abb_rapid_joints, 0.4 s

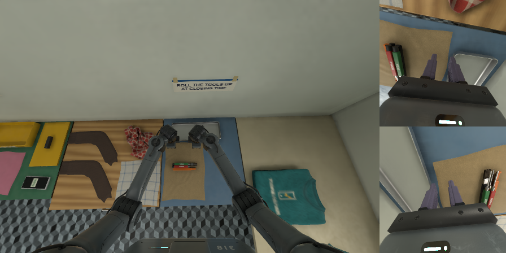R joints 11 -3 -26 73 -25 -84 -39, 435 -36 54, 0 0 -100, -100 -1 0, 30. L joints 6 0 -17 80 -21 -86 -51, 435 104 54, 0 0 -100, 100 1 0, 30. Torso joints 611. Base. Head 0 69. Camera 216 0 918, 36 0 -93, 0 -100 0
T_ROB_R: MoveAbsJ [11.3,-2.7,-25.8,73.3,-25.3,-83.9,-39.5], vmax, fine, tool0;
T_ROB_R: g_MoveTo 29.6;
T_ROB_L: MoveAbsJ [6.1,-0.4,-17.1,79.9,-21.5,-85.7,-51.0], vmax, fine, tool0;
T_ROB_L: g_MoveTo 30.4;
Set_torso [610.9];
Set_base [0.0,0.0,0.0];
Set_head [0.1,68.8];

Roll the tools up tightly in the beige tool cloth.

T_ROB_R: MoveAbsJ [13.0,-1.8,-29.0,66.7,-23.3,-77.8,-38.9], vmax, fine, tool0;
T_ROB_L: MoveAbsJ [6.9,1.0,-19.8,74.4,-20.1,-80.0,-50.1], vmax, fine, tool0;
Set_base [0.0,0.1,0.0];
